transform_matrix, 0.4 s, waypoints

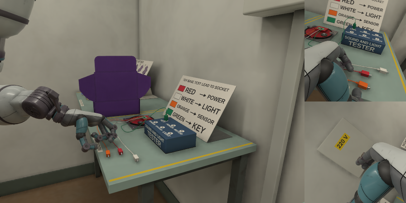R 691 -5 613, 68 72 -9, 73 -69 0, 119, tips 21 -13 152, 30 130 154, 6 130 155. L 584 95 23, 38 -57 -73, -83 -55 0, 28, tips 24 -25 134, 25 -92 135, 9 -54 93. Camera 569 -519 335, 28 93 -25, 96 -29 1
right matrix: 0.060 0.727 0.684 0.691 0.063 -0.686 0.724 -0.005 0.996 -0.001 -0.086 0.613; gripper: 0.119; thumb: 0.021 -0.013 0.152; index: 0.030 0.130 0.154; middle: 0.006 0.130 0.155
left matrix: 0.402 -0.834 0.379 0.584 -0.608 -0.552 -0.570 0.095 0.685 -0.002 -0.729 0.023; gripper: 0.028; thumb: 0.024 -0.025 0.134; index: 0.025 -0.092 0.135; middle: 0.009 -0.054 0.093

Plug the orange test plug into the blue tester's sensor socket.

right matrix: 0.060 0.727 0.684 0.691 0.063 -0.686 0.724 -0.005 0.996 -0.001 -0.087 0.612
left matrix: 0.418 -0.826 0.379 0.597 -0.609 -0.564 -0.558 0.074 0.674 0.002 -0.739 0.009; gripper: 0.018; thumb: 0.024 -0.031 0.134; index: 0.025 -0.083 0.135
